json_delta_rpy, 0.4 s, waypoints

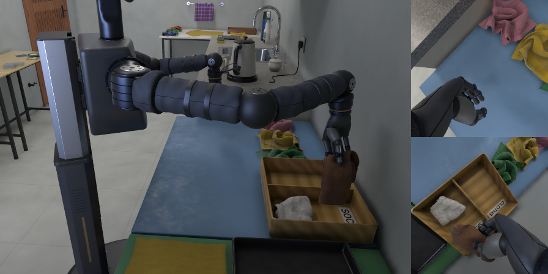R 611 -431 199, -11 -71 -70, 23 67 -71, 6, tips 16 41 123, 21 63 125, 4 61 125, -13 56 121, -27 60 110. L 501 209 127, -29 -61 -74, -45 -59 67, 14, tips 15 -32 124, 21 -61 125, 4 -62 125, -12 -62 121, -28 -64 109. Base. Camera -46 -1079 670, 32 84 -43, 94 -35 2

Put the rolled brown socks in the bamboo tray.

{"right": {"position": {"x": -2.2, "y": -41.4, "z": -52.2}, "rotation": {"roll": -0.2, "pitch": -0.2, "yaw": 0.1}, "grip": 0.00, "thumb": {"thumb_x": 0.1, "thumb_y": 12.9, "thumb_z": -5.1}, "index": {"index_x": -0.4, "index_y": -7.8, "index_z": -2.3}, "middle": {"middle_x": 0.4, "middle_y": -4.5, "middle_z": -1.6}, "ring": {"ring_x": 0.1, "ring_y": -0.6, "ring_z": -0.3}, "little": {"little_x": 0.1, "little_y": 0.1, "little_z": 0.0}}, "left": {"position": {"x": -0.1, "y": 0.0, "z": 0.0}, "grip": 0.14, "thumb": {"thumb_x": 0.1, "thumb_y": 0.0, "thumb_z": 0.0}, "index": {"index_x": -0.4, "index_y": 0.3, "index_z": -0.2}, "middle": {"middle_x": 0.0, "middle_y": 0.8, "middle_z": -0.3}, "ring": {"ring_x": 0.0, "ring_y": 0.1, "ring_z": 0.0}}, "base": {"forward": -0.1, "left": 0.0, "turn_left": 0.0}}
